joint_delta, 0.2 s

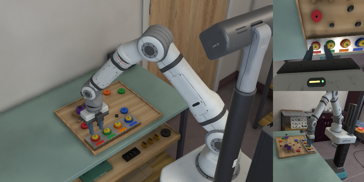R joints -30 37 106 0 37 26, 513 265 73, 0 0 -100, 8 -100 0, 38. Torso joints 500. Base. Camera -476 750 1161, 64 -45 -63, -57 -82 0

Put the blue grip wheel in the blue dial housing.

R548485506500510452511
